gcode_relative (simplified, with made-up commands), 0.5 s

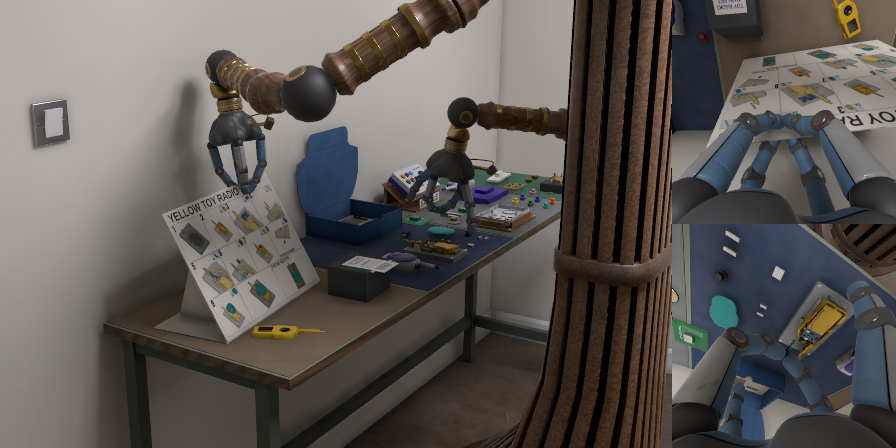R 432 -205 106, 21 0 -98, 28 96 6, 4, tips 0 -11 163, 116 0 177, 0 12 163, -116 0 177. L 684 322 255, -17 0 -98, -69 71 12, 7, tips 0 12 178, 11 0 178, -2 -15 179, -12 -2 179. Base. Camera -669 1949 783, 53 -80 -28, -83 -56 -1

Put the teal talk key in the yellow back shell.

T1 G91 G1 X-8.6 Y76.9 Z-16.1 A-2.3 B11.8 C14.9 S0.0
T2 G91 G1 X0.3 Y0.6 Z-0.4 A0.0 B0.0 C0.0 S0.0
T2 M100 (index) 0.1 -1.3 0.7
T2 M100 (middle) 1.0 0.0 -0.7
